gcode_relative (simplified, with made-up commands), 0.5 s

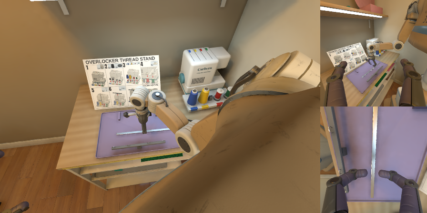R 385 -290 59, 0 0 -100, 75 -67 0, 23, tips 0 -21 130, 0 18 130. L 346 112 392, 1 -99 -13, -100 -1 -2, 126, tips 0 75 146, 0 -74 147. Base. Head -48 52. Camera 66 -55 723, 41 -46 -79, -74 -67 0

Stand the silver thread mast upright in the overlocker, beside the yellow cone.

T1 G91 G1 X-0.1 Y0.5 Z-29.0 A0.0 B0.0 C0.0 S23.3
T1 M100 (index) 0.0 1.5 0.4
